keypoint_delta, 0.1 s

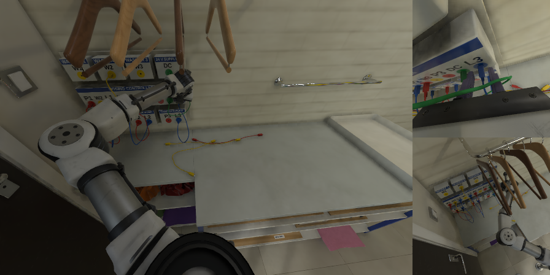R -141 334 668, -25 68 69, 96 25 11, 32. Base. Camera 608, 0 67 74, 100 0 0

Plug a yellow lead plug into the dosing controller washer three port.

R504493481 B500500500
